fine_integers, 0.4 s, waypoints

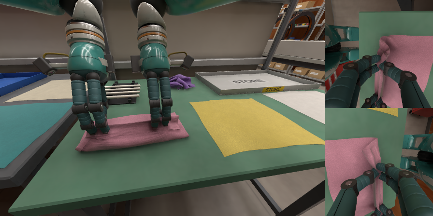R 397 -37 49, -44 -2 -90, -90 -6 44, 0, tips 0 -7 146, 12 3 146, -12 5 147. L 391 84 52, -45 -3 -89, 89 6 -45, 0, tips 0 7 146, 12 -4 147, -12 -4 147. Base. Head -9 31. Camera 197 -13 201, 84 -13 -52, -15 -99 0
39687,-3681,4917,20265,-19010,-4489,0,0,-695,14574,1151,276,14626,-1152,475,14723,39111,8361,5212,-19011,-20301,4826,0,0,729,14630,1151,-447,14651,-1151,-445,14736,0,0,0,-1491,5485

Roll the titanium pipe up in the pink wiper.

40859,-3654,4110,19589,-18380,-5311,0,0,1571,13302,1151,-1310,13791,-1152,-1254,13840,40213,8468,4420,-18408,-19655,5735,0,0,-1666,13275,1152,1104,13838,-1151,1443,13756,35,-21,-5,-1479,5398
